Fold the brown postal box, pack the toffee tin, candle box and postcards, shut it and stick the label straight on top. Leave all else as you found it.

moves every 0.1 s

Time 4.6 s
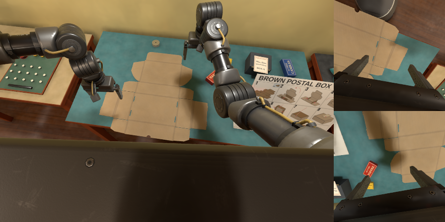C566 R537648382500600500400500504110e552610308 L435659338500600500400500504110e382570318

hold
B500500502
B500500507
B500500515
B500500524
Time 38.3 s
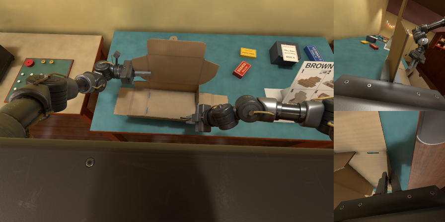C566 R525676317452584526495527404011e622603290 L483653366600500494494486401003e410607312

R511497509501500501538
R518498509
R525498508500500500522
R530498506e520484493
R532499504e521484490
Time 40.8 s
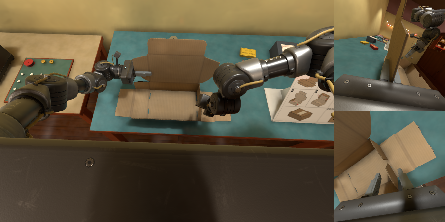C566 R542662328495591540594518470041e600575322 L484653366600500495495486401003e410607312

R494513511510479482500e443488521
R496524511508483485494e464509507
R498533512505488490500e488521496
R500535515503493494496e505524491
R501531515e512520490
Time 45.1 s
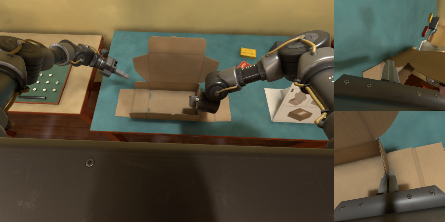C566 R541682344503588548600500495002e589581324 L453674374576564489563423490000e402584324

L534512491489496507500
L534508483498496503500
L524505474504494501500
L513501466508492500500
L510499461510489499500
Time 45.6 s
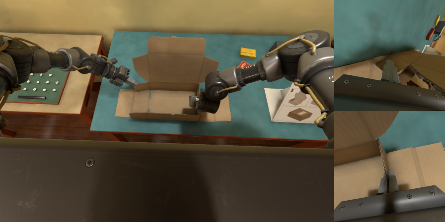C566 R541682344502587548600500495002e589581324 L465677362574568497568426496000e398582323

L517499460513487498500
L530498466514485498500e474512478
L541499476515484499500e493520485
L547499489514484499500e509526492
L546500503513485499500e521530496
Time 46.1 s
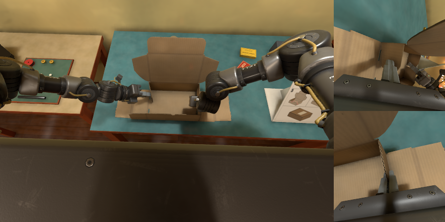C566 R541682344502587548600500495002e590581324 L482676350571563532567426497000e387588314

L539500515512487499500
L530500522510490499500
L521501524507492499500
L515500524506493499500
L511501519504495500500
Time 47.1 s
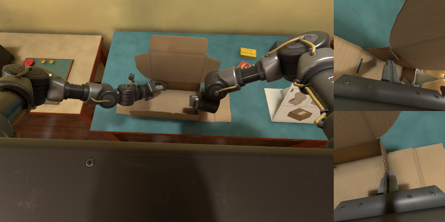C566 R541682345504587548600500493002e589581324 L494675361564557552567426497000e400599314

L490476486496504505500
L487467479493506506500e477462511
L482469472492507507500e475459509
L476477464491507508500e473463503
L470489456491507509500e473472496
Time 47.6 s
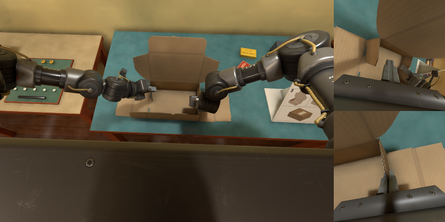C566 R541682345503587549600500494002e589581324 L486662347561569538575434498000e389583318

L466496453491508509500e473476492
L465499451491508508500e474480489
L464501450490508508500e475481488
L464501451491508508500e478483488
L465502452491508509500
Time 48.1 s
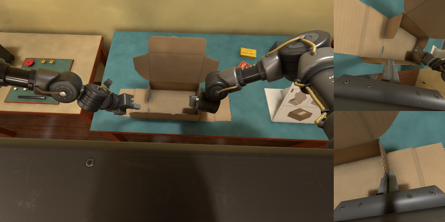C566 R541682345503587549600500495002e590581324 L468661324555581520583445496000e376573312

L471510457492507508500
L482524469494504505500
L492534487496502502500e501524490
L499535506498501501500e506525495
L501527522
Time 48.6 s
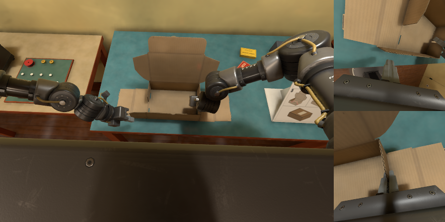C566 R541682345503587548600500495002e590581324 L462674316550586511586450496000e374578308

L502514534
L506504542
L518500544
L531500538499500500500
L543499527498501500500e543501529
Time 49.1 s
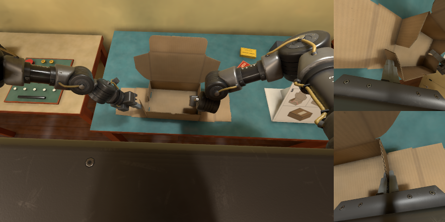C566 R541682345503587548600500494002e590581324 L471676335551586510586450496000e384579316

L548499512496502501500
L547500496494504501500
L539500484494504500500
L528500478495503500500
L519500476497502500500
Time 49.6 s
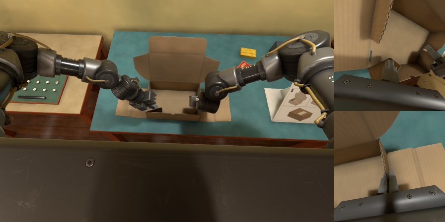C566 R541682344503587548600500495002e589581324 L489676330550587500587450495000e402581325

L513500476497501500500
L510500480498501500500
L505500489
hold
hold
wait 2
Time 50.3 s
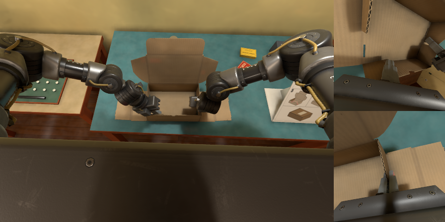C566 R540682344501587548600500497002e590580324 L493676324550587498586450495000e404583325

L498500503
L494500512501500500500
L487500522502499500500
L480501528503498500500
L473501528504497500500e481491495
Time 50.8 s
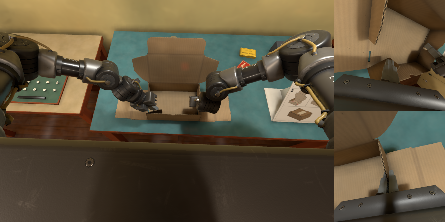C566 R541682344502587548600500496002e590581324 L488676331550587500586450495000e401582325

L466501522506497500500e474491491
L464500514505497500500e471493488
L468500506e474495488
L478500501e482497491
L489501500e491497496
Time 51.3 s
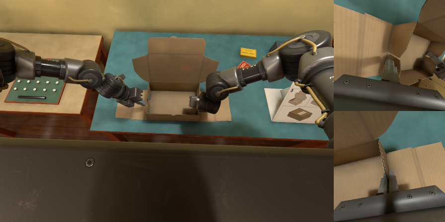C566 R541682344502588548600500496002e590581324 L473676337550586508587450495000e390579320

L497501500500500500500
hold
hold
hold
L492492501501499498500
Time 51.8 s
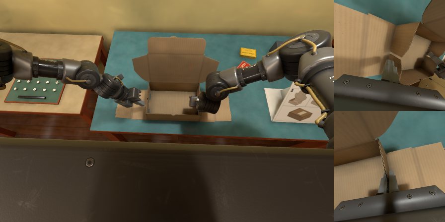C566 R541682344502588548600500496002e590581324 L472676337550586508586450495000e389578320

L481485501502499496500
L465484502502498494500
L454490502502498494500
L446496504503498494500
L444499504503498494500e463491466
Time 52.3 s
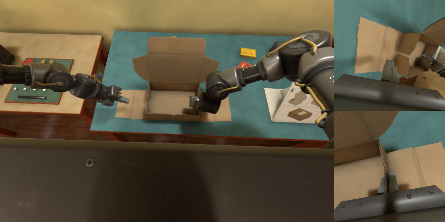C566 R541682344502588548600500496002e590581324 L452671338558580513581442496000e372574308

R500503501502501501500 L443501504502498494500e468490468
R501503501502501502500e508506495 L446503503502498494500e474494471
R501503501502501504500e514507493 L455514503502498495500e485504479
R501502501502501505500 L469526502
R501503501502501504500e512505494 L484531502501500499500
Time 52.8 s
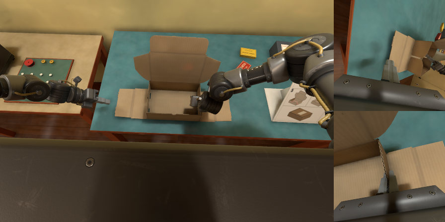C566 R541682344499587548600504495002e594582322 L430677340564575517577436496000e362573297

R501503501502501504500 L495529502
L508518501
L520506500
L527496499
L528490499
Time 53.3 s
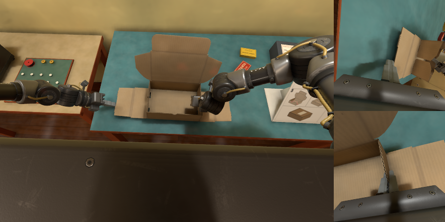C566 R541682344497587549600506495002e596582321 L436682339563575518577436496000e366579299

L525475501
L527461502
L531455502
R497503500502500502500 L533457503e502481511
R497503500502500498500 L538461503e508482517
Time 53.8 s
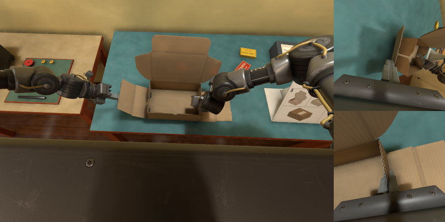C566 R542682345498587548600505495002e596582321 L450664340563575518577436496000e364572301

R496503500502501494500 L541467504500500502500
L545475504500500504500
L547480504500500506510
L547487504500500507507
L542494504500500509527
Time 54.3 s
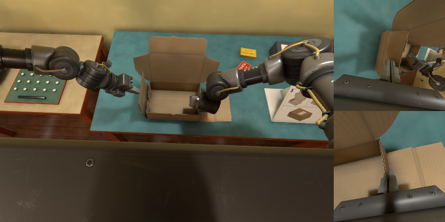C566 R541682344503588548600500494002e592584322 L472653341556581518582443496009e377567315

L534504504500500511500
L526512503501500513540e549495532
L517520501501500515540e548498527
L512523501501500516540e549501523
L508528501501500517535e550505519
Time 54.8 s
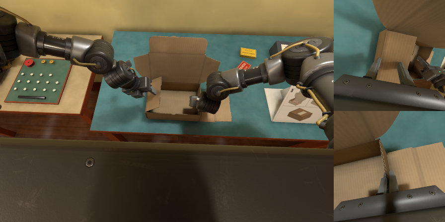C566 R541682344503588548600500494002e592583322 L482661342536591519593465495047e400566329

L505532500501500518516
L502530500500500519500
L501523500500500519492
L499519500501500520500
L496518500501500520492
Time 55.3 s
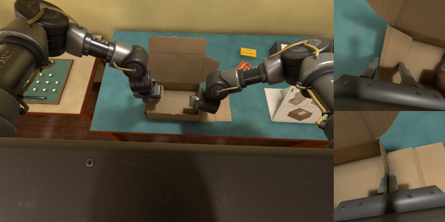C566 R541682344503588548600500494002e592584322 L483673342505598521600496494050e427569335

L494516500501500517500
R499503501502499500500 L492515500500499513493
L491515500500499510500
L492515500500500508490
L492511501502501505488
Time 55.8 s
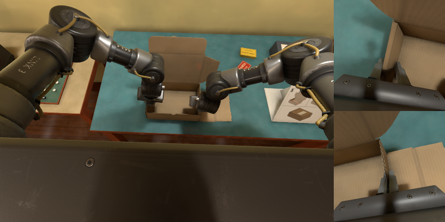C566 R541682345503588548600500495002e592584322 L480679342486597522599515495033e442573335

L495506501503501502490
L493505501506500500490
L493505501509500498490
L493504500510501497490
L494504500510501496490
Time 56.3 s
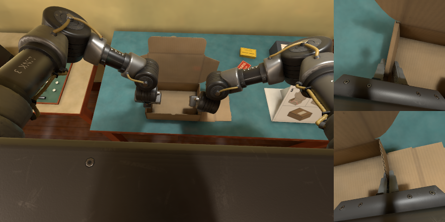C566 R541682345502587548600500495002e592583322 L479678342494594533599508494021e437574335

L495504501511500496490
L496504501511500496490e491513495
L497504500511500496500e487518493
L498504500510500497494e485521492
L498503500506500498495e490515493
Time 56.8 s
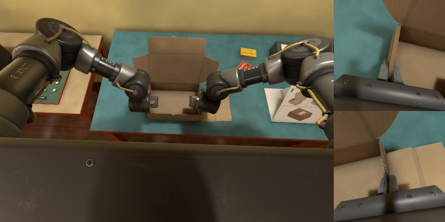C566 R541682344502588548600500495002e592583322 L478678343502587549600500495010e430579333

L498503499502500500495
L498504499501500500495
hold
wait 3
R500503500502500500518
hold
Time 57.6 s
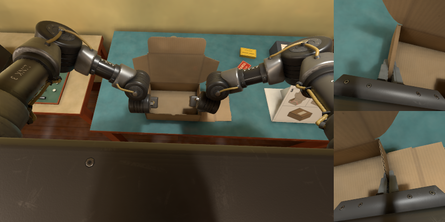C566 R541682344502588548600500495003e592583322 L478678342502587549600500495009e429581332

hold
hold
hold
hold
R500497500502500501500
R500488499501500503500
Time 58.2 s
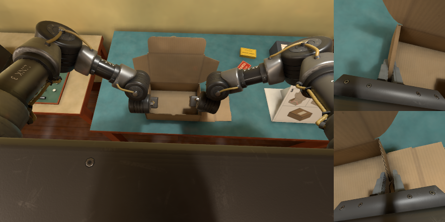C566 R541682344502588548600500495020e592583322 L478678342502587550600500495009e429581332

R500475496499500507500
R500462491495500513500
R505460487491499519497
R514463485489498523500
R526475484488496524500
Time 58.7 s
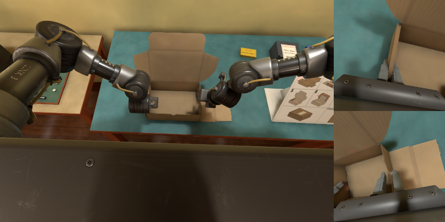C566 R543666339481590539597523495017e614572316 L478678342502587550600500495009e429581332

R537488485489495524492e575488444
R545500488492496521491e562493443
R550507491495497516500
R550510493498498512500
R552512493498499511500
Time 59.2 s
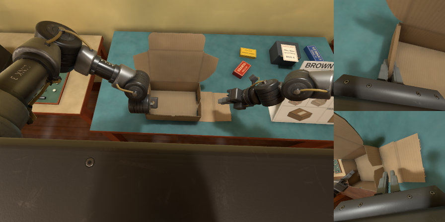C566 R565665334451583527586552496007e642568291 L478678342502587550600500495009e429581332

R551512494499499510493
R549514495499499510500 L498504500500501498500
R541520496499499508500 L498504500500501497500
R528527498499499505500 L498503500500500496500
R515532500 L498504500500500496500
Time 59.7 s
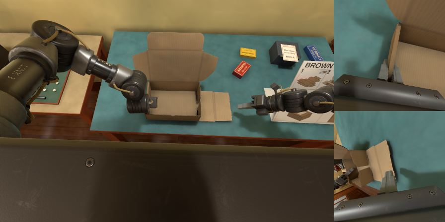C566 R587674331439575525577564496000e648571279 L478678343505587550600497495009e426580332

R507531500 L497504500500500496500e485503497
R497523501500500500500 L498504500500500497500e485506496
R486511501e492508509 Le490505497
R476500502
R473493502
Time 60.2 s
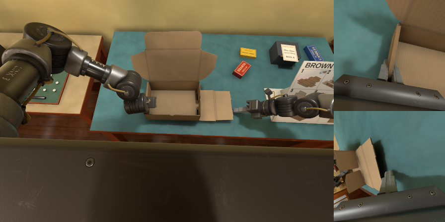C566 R584683331438575524576564496000e644578283 L478678342508587549600494495009e422581331

R474482503
R475467504
R472457505 L502504499
R471456505
R467459506 L501504499500500500500
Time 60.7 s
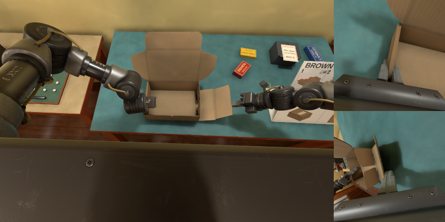C566 R572668333439575524577564496000e646571284 L477678343508587550600494495009e422581331

R462465507499500499500e493485519 L503504499500500505500e511511498
R457471508499500497500 L503504499500500506500e513513497
R453477509500500495500
R454484509500500493510
R456490509500500492507
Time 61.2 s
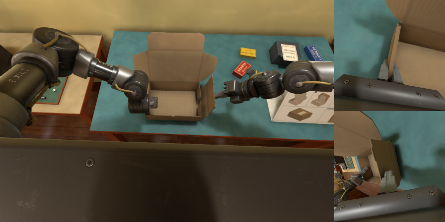C566 R551654336444579524581559496003e638566297 L478678343502587550600500496009e426584331

R462499507499500490524
R470508506499500488500
R479516504499500486540 L500504499500501500500
R485522503499500485540e456500533
R490526503499500484540
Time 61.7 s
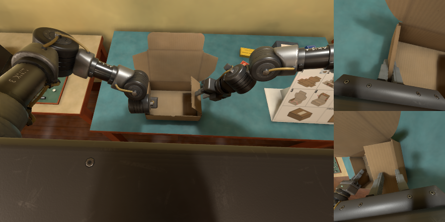C566 R537658339461589523591541495039e618565315 L478678343502587550600500496009e426584330

R493531502499500482530
R496531500499500481509
R498526499499500481500
R501522499499500480491
R503519500499500480500
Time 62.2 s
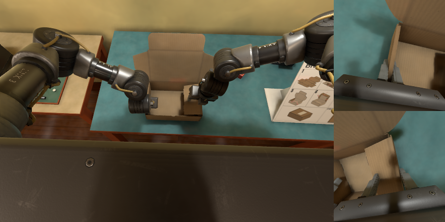C566 R535671339491597521599510495055e593569327 L478678342502587550600500495009e426584330

R505517500499500482493
R507515500499500485500
R508515500499500488493
R509515499499500491500
R508514499500500494490
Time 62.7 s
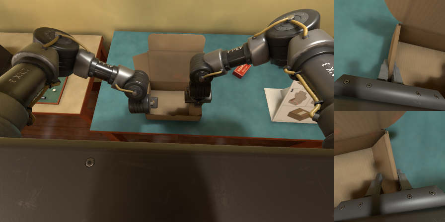C566 R538678339514597520599487495041e576572329 L478678343502587550600500495009e426584331

R508509500502500496488
R505505500504500499490
R506504499507500501490
R506503499510500502490
R506503499511500503490e513512494
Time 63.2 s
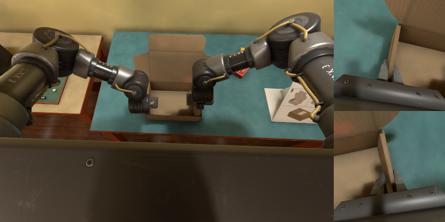C566 R540678339512595529599489495024e579574329 L478678342502587550600500495009e426584331

R505503500511500503490e516516492
R504503501511500503490e513514493
R503503501511500503491
R502504500511500503500
R501504500509500502495e509514492
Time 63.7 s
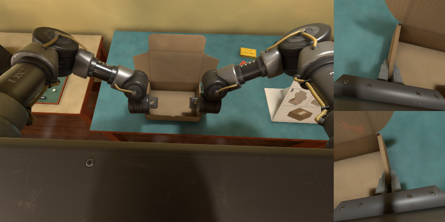C566 R540678339503589546600500495010e588578325 L478678342502587550600500494009e426584331

R501503500505500500495
R500503499501500500495
R500503499501500500495
hold
hold
R500506499500500500506 L500506500500500500506
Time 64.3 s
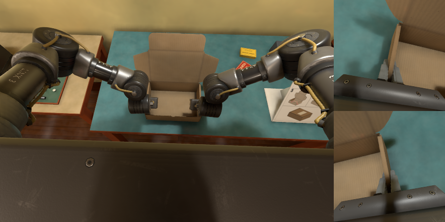C566 R540678339503587550600500495008e589580324 L478678342502587550600500494009e426584330

R500509499 L500509500
R500511499 L500512500
R500514499 L500514500
R500514500500500500506 L500514500500500499506
R500514500e504511495 L500513500
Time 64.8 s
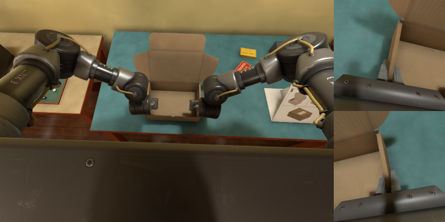C566 R540680339503586550600500495009e589582324 L478681343502586550600501495010e426585330

R500513500 L500513500
R500514500 L500514501
L500514501
R500513501502500500518 L500513502502500499518
hold
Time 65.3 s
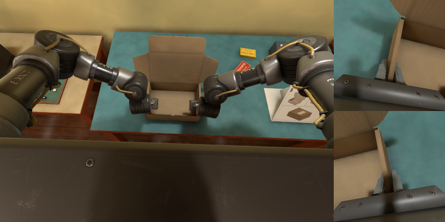C566 R540682339503588547600500495023e590583324 L478682343502588547600500494024e426585331

hold
R501510503
R501508503 L499509503
R501502503 L499503504
R501496504 L499496504
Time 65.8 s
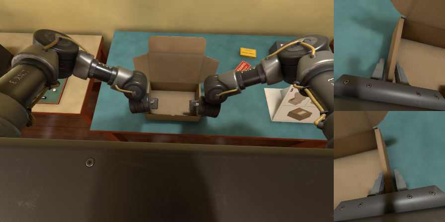C566 R540682339503589546600500495027e590583324 L478682342503589546600500494028e425585331

R501490506 L500491507506500501500
R502488509504500498500 L500488509504500502500
R503491511502500496500 L499490512503500503500
R504497514501500495500 L497496514502499505500
R504504513500500493500 L496505514501500507500
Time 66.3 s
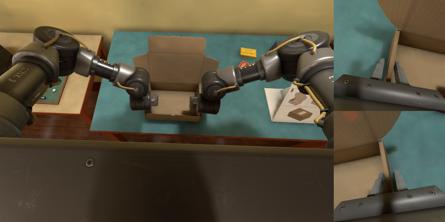C566 R541678343506587549600496495027e588581324 L477678346499587550600504495028e427583331

R505509509500500492500 L496509510500500508500
R503511504500500494500 L497511504500500506500
R502510501 L499510501
R501511500 L500511499
R501514500 L500513500
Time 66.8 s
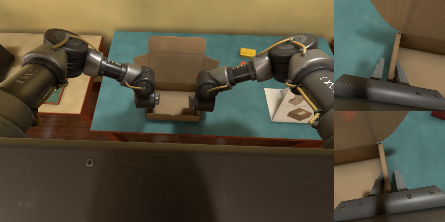C566 R542681346513586549599488495027e584583325 L477681350492587549599512494028e432585331

R501516500 L499516500
R501517501 L499517500
R501517502 L499517501
R501514502505501500505 L500515501505499499505
R498506501506501505500 L502507500506499494500
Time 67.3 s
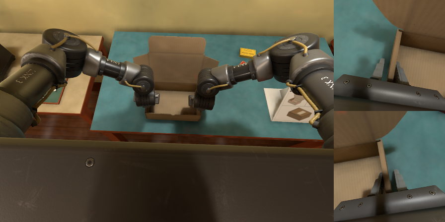C566 R542683346512589544599489496027e585583326 L477683350493589545599511494028e431585332

R495497500507501511508 L505498499506499488508
R502502503500500497500 L499502503500500503500
hold
hold
hold
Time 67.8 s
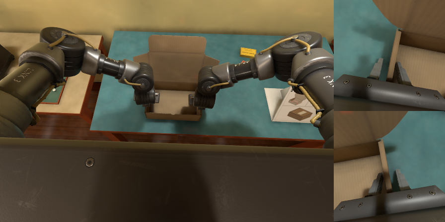C566 R542682345511590542599489496035e585582325 L477682349493590543599510494036e431584331

L500503501502500500496
L500503501
hold
R499501500502500503500 L501501500502500497504
R496497499505500509500 L504496498505500491500
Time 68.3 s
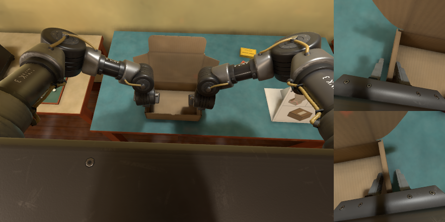C566 R542682345511589543599490496035e585582324 L477682349494590544599510494033e430584331

R494491497506500515500 L506490495506500485500
R494485494506500517500 L505485492504500482500
R496479491503500518500 L503479490501500482500
R498474488498499519500e546479488 L500474488497501482500
R500471487495498519500 L499472487493502482500
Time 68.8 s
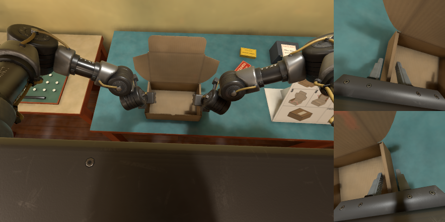C566 R540674341487587548598518495035e604577320 L479674345518586547598482494036e411580329

R501470487494497520500 L498471487491503481500e450478489
R501472487493497519500 L498472487491503482500
R501473488494497518500 L498473487493503483500
R500479490495498514500 L499479490495502487500
R500489494 L498489495497501493500
